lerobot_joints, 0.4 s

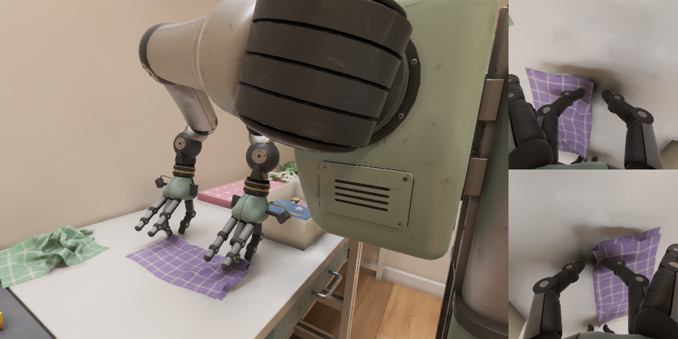R joints 105 22 -118 137 -55 -12 108, 326 -47 27, 4 19 -98, -2 98 19, 24, tips 0 -22 145, 23 102 129, 0 20 146, -23 103 129. L joints 104 -17 -129 62 -69 30 -102, 555 -46 29, -2 20 -98, 1 -98 -20, 25, tips 0 22 145, 23 -102 129, 0 -20 146, -23 -99 132. Torso joints 650. Base. Camera -16 452 352, 54 -82 -19, -83 -55 5
{"right_j1.pos": 105.2, "right_j2.pos": 22.3, "right_j3.pos": -118.2, "right_j4.pos": 137.3, "right_j5.pos": -55.2, "right_j6.pos": -12.1, "right_j7.pos": 107.8, "right_grip.pos": 19, "right_thumb_x.pos": 0.0, "right_thumb_y.pos": -21.8, "right_thumb_z.pos": 145.0, "right_index_x.pos": 23.0, "right_index_y.pos": 102.5, "right_index_z.pos": 129.3, "right_middle_x.pos": 0.0, "right_middle_y.pos": 20.1, "right_middle_z.pos": 146.4, "right_ring_x.pos": -23.0, "right_ring_y.pos": 102.6, "right_ring_z.pos": 129.2, "left_j1.pos": 103.8, "left_j2.pos": -17.5, "left_j3.pos": -128.8, "left_j4.pos": 62.0, "left_j5.pos": -69.3, "left_j6.pos": 29.9, "left_j7.pos": -101.8, "left_grip.pos": 20, "left_thumb_x.pos": 0.0, "left_thumb_y.pos": 22.3, "left_thumb_z.pos": 145.2, "left_index_x.pos": 23.0, "left_index_y.pos": -102.3, "left_index_z.pos": 129.4, "left_middle_x.pos": 0.0, "left_middle_y.pos": -20.3, "left_middle_z.pos": 146.3, "left_ring_x.pos": -23.0, "left_ring_y.pos": -98.9, "left_ring_z.pos": 132.4, "t1.pos": 649.8, "forward.pos": 0.0, "left.pos": 0.0, "turn_left.pos": 0.0}

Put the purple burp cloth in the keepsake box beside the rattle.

{"right_j1.pos": 107.1, "right_j2.pos": 21.8, "right_j3.pos": -116.6, "right_j4.pos": 137.7, "right_j5.pos": -56.5, "right_j6.pos": -9.1, "right_j7.pos": 109.0, "right_grip.pos": 30, "right_thumb_x.pos": 0.0, "right_thumb_y.pos": -28.8, "right_thumb_z.pos": 145.0, "right_index_x.pos": 23.0, "right_index_y.pos": 102.7, "right_index_z.pos": 129.3, "right_middle_x.pos": 0.0, "right_middle_y.pos": 27.1, "right_middle_z.pos": 146.4, "right_ring_x.pos": -23.0, "right_ring_y.pos": 102.5, "right_ring_z.pos": 129.4, "left_j1.pos": 105.4, "left_j2.pos": -15.7, "left_j3.pos": -126.9, "left_j4.pos": 64.1, "left_j5.pos": -69.6, "left_j6.pos": 30.0, "left_j7.pos": -101.0, "left_grip.pos": 30, "left_thumb_x.pos": 0.0, "left_thumb_y.pos": 28.4, "left_thumb_z.pos": 144.7, "left_index_x.pos": 23.0, "left_index_y.pos": -102.2, "left_index_z.pos": 129.5, "left_middle_x.pos": 0.0, "left_middle_y.pos": -27.3, "left_middle_z.pos": 146.3, "left_ring_x.pos": -23.0, "left_ring_y.pos": -102.8, "left_ring_z.pos": 128.5, "t1.pos": 649.9, "forward.pos": 0.0, "left.pos": -0.1, "turn_left.pos": 0.0}
